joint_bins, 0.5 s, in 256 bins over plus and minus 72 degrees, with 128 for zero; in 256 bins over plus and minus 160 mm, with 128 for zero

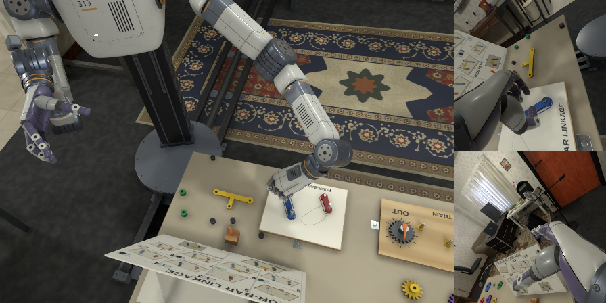R joints 31 1 -20 133 4 -83 96, 553 -35 431, 54 81 -21, 82 -57 -7, 96, tips 15 -12 123, 21 106 124, 4 106 125, -13 107 122, -28 104 102. L joints 46 44 -32 43 90 -92 -105, 553 435 46, 0 -3 -100, -2 100 -3, 15, tips 18 -26 106, 18 -68 107, 6 -44 70, -10 -41 61, -22 -40 56. Torso joints 676. Base. Camera 1022 315 949, -58 -3 -82, 9 99 -10

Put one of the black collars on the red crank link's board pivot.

128 128 128 128 128 128 128 255 128 128 128 128 128 128 128 128 128 128 128 128 128 128 128 115 140 130 163 138 132 149 37 128 128 128 128 128 128 128 128 130 128 128 130 128 129 129 128 128 128 128
